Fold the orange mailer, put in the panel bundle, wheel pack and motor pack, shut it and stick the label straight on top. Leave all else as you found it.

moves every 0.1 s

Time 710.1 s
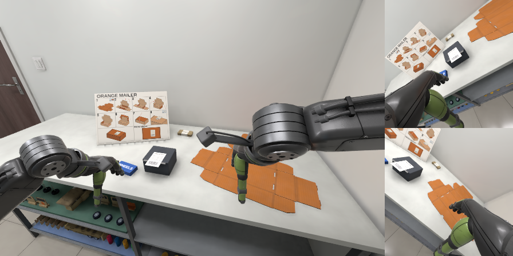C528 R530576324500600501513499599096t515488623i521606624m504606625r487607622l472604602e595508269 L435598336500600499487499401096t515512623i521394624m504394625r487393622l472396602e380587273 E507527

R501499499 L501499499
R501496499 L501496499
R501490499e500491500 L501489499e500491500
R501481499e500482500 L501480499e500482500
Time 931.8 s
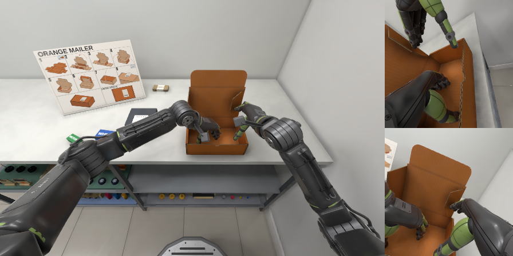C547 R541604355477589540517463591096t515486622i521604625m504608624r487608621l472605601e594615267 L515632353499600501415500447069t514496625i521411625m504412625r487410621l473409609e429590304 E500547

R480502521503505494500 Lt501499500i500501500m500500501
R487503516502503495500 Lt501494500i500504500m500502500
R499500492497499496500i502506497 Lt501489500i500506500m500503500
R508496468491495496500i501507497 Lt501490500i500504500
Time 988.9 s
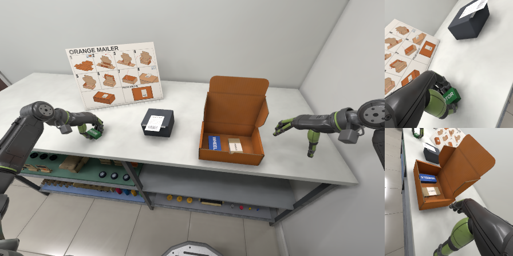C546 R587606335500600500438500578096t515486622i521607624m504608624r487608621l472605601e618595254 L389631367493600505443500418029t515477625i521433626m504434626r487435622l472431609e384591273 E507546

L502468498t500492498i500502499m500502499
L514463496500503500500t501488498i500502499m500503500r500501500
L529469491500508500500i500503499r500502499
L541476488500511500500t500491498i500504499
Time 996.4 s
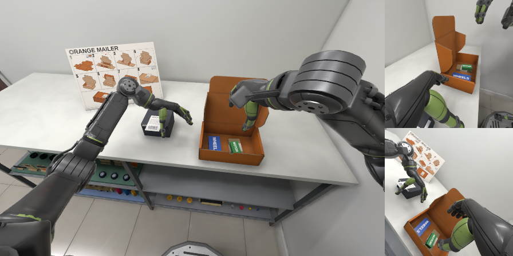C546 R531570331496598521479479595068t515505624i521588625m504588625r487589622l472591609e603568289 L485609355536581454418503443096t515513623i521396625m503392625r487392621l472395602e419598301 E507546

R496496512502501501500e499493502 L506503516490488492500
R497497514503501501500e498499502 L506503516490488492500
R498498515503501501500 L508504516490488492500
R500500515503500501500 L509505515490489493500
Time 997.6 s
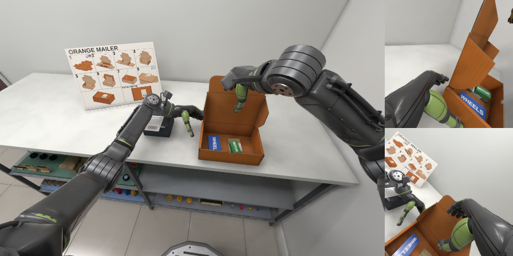C546 R531570349494595530481469593068t515505624i521588625m504588625r487589622l472591609e601569290 L507619367564559450438500421096t515513623i521395624m503392625r487392621l472395601e436602302 E507546

hold
Ri499501501m500515500r500511500l500512495
Ri501517497m500518499r499517497l499509496
Ri502517497m501518498r498517497l498505497
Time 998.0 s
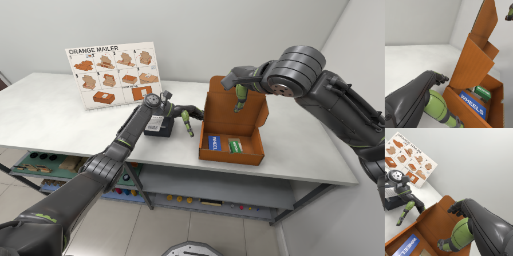C546 R531570350494595530481469593077t515505624i521594626m504601625r487599621l472598606e601569290 L507619367564559450438500421096t515513623i521395624m503392625r487392621l472395601e436602302 E507546

Ri503517496m501518496r498517495l496505497
Ri503517494m500518495r498517494l497505497
Ri502516492m500517493r498516492
Ri501513493m500517492r498516491l498505497
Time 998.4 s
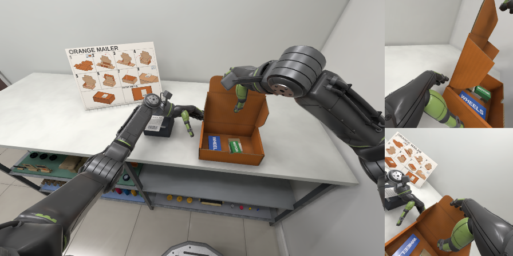C546 R531570350494595530481469593096t515505624i524616619m504622621r485619615l470599605e601569290 L507619367564559450438500421096t515513623i521395624m503392625r487392621l472395601e436602302 E507546

Ri501512492m500514492r499514491
Ri501512491m500510494r499510493l498505497
Ri501510492m500507496r499508494l498505497
Ri501509491m500505498l499505497
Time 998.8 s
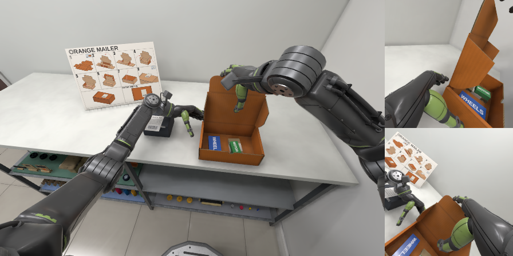C546 R531570350494595530481469593096t515505624i526632609m504639611r483636604l469601604e601569290 L507619367564559450438500421096t515513623i521395624m503392625r487392621l472395601e436602302 E507546

Ri501508491m500504498r500504497l499505497
R500500499i501507492m500505498r500504497l499505497 L500499498
R500508504501501500500m500505497r500504497l498505497 L504500494
R501516508502501501500m500505497r500503497l498505497 L508501489
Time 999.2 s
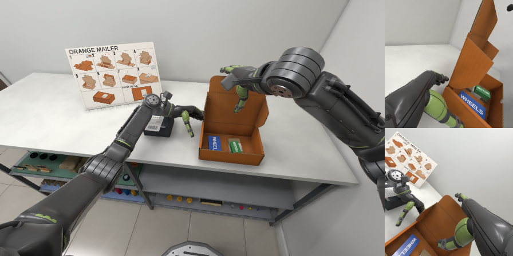C546 R531571350494595531482469593096t515505624i527643598m504647608r483643599l468606601e601570290 L508620366564559450438500421096t515513623i521395624m503392625r487392621l472395601e436603302 E507546

R501517505m500505495l498505496 L510502487
R500514500m500505495l499505496 L510502487
R500507499l499505496 L506500491
R500502499 L502500496
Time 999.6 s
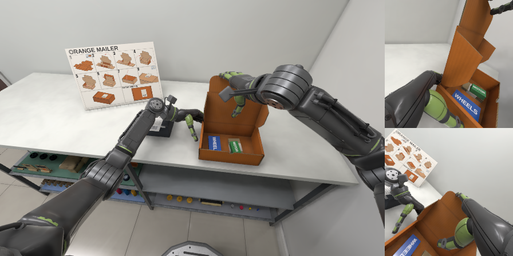C546 R531577352493594532482467593096t515505624i527644595m504653601r482645597l467610599e602574288 L511621362564559450439500421096t515513623i520393624m503392625r487392621l472395601e436606299 E507546

Ri499498503m500499502r500500501l498505496
Ri499497504m500497504r500499502l498505496
Ri499496506m501496505l498504496
R500501502i500495506m501496505r500497503l498504496 L500499501500500500500 B498500500
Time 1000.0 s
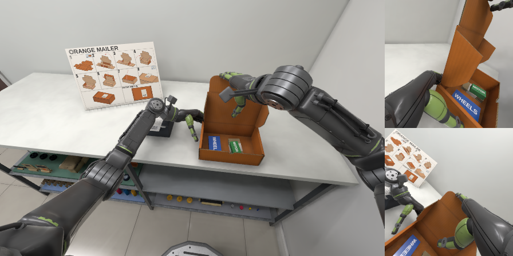C546 R531577352493594533482466592096t515505624i526644597m504653602r482645597l465615594e602574288 L512621362564559450439500421096t515513622i521393624m503392625r487392621l472395601e436606299 E507546

R500501506i500495506r499499500l499504496 L500499504 B494500499
R499502508i500497503m501498503r499501498l499504496 L500499507i501500500 B491499499
R499501508i500503495m501498502r500500498l499504495 L500499508i501500499 B489499499
R500501508i499505494m501500499l498504495 L500499508i501500499 B489499499
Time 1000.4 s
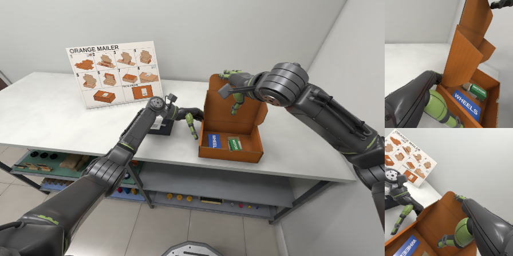C546 R531577356493594533482466592096t515505624i527640601m505654602r482645597l464619591e601574289 L511621366564559451439500421096t515513622i521393624m503392625r487392621l472395601e438604301 E507546

R499501507m501503495r501500500 L500499506i501500499 B491499499
R499500504i498505494m500501497r501497505l498504495 L500499503i501499499 B495500500
R500499502i498505493m500498501r501496507 Li501497498
R500499501500500500500i499505493m499498503r502495506l499504495 Li501495497
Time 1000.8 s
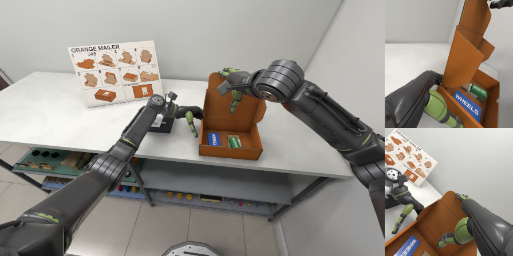C546 R531577358494594532482467593096t515505624i526645596m505655599r482646596l462621588e600574290 L511621368564559451439500421096t515513622i521395625m503392625r487392621l472395601e440602304 E507546

Ri500504493m499499503r502494507l499504495 Li501494496
Ri502504493r502497503l499504495 Li500495497
Ri502502497r501505493 Li499500500
Ri501500500r501505493
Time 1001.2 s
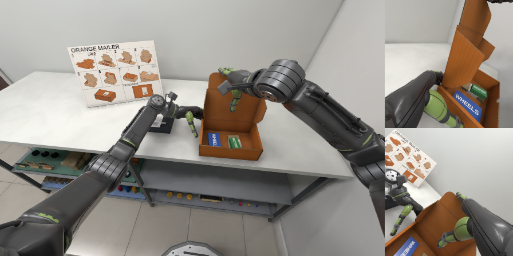C546 R531576358493594534482466592096t515505624i526647593m504654601r483644599l462624584e600574290 L511621368564559450439500421096t515513623i522391622m503392625r487392621l472395601e439602303 E507546

Ri500499501r500505493
Ri500499501m500499501r499505493l500499500
Ri500501498m501499500r498505493
Ri501505493l500499501
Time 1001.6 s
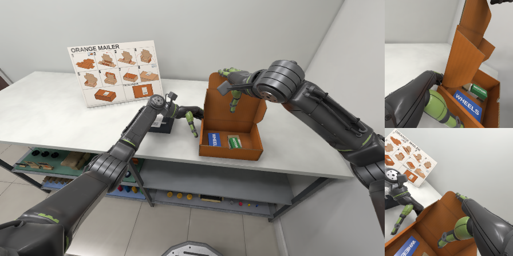C546 R531577358493594533482466593096t515505624i527645595m504654601r482650591l462624584e600574290 L511621368564559450439500421096t515513622i521392623m503392625r487392621l472395601e439602303 E507546

R500499499500499500500m501498501r500498502l500499501 L500499498
R501500500500498500500i502504493m501498502r501496506 L500499495500498500500
R502500500499498500500i500499501m500500501r501495507 L500499493
Ri499497504l500500501
